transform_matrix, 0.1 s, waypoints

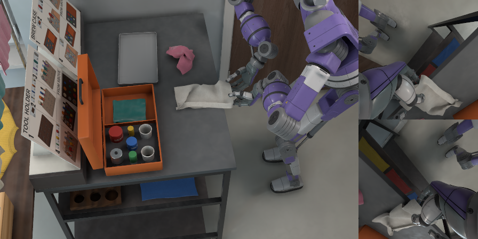R 358 -21 812, 94 31 -18, -19 2 -98, 26, tips 15 27 124, 21 67 125, 4 70 125, -12 66 121. L 361 60 812, 94 -30 -17, 19 1 98, 24, tips 16 -29 124, 21 -67 125, 4 -69 125, -12 -66 122. Base. Camera 720 1359 2507, -6 -58 -81, -99 12 -2
right matrix: 0.297 -0.190 0.936 0.358 -0.952 0.016 0.306 -0.021 -0.073 -0.982 -0.176 0.812; gripper: 0.026; thumb: 0.015 0.027 0.124; index: 0.021 0.067 0.125; middle: 0.004 0.070 0.125; ring: -0.012 0.066 0.121
left matrix: 0.296 0.186 0.937 0.361 0.953 0.013 -0.304 0.060 -0.069 0.982 -0.173 0.812; gripper: 0.024; thumb: 0.016 -0.029 0.124; index: 0.021 -0.067 0.125; middle: 0.004 -0.069 0.125; ring: -0.012 -0.066 0.122
base: 0.000 0.000 0.000

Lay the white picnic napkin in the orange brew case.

right matrix: 0.296 -0.188 0.937 0.358 -0.952 0.017 0.305 -0.021 -0.073 -0.982 -0.174 0.811; gripper: 0.028; thumb: 0.015 0.025 0.125; index: 0.021 0.068 0.126; middle: 0.004 0.069 0.126; ring: -0.012 0.068 0.121
left matrix: 0.292 0.172 0.941 0.360 0.954 0.022 -0.300 0.060 -0.072 0.985 -0.158 0.812; gripper: 0.028; thumb: 0.015 -0.025 0.124; index: 0.021 -0.068 0.126; middle: 0.004 -0.068 0.126; ring: -0.013 -0.069 0.122
